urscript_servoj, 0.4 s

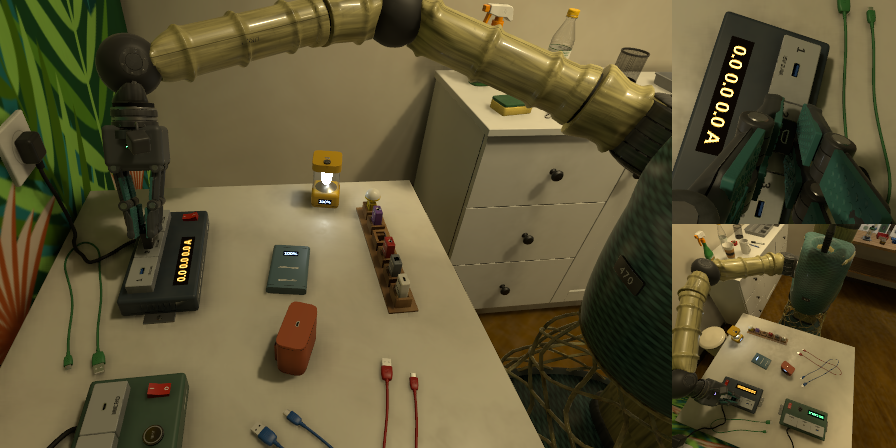R joints 107 28 69 67 134 72 113, 930 -83 86, -5 47 -88, 99 12 1, 13. Torso joints 401. Base. Camera 673 436 517, -6 -78 -63, -100 2 6
servoj([1.8657, 0.4904, 1.2072, 1.1655, 2.3395, 1.2531, 1.9686])
rq_move(225)
set_torso([0.401])
set_base([0.000, 0.000, 0.0000])

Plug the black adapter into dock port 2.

servoj([1.8667, 0.4916, 1.2070, 1.1672, 2.3354, 1.2473, 1.9668])
rq_move(154)
set_base([0.000, 0.000, -0.0003])
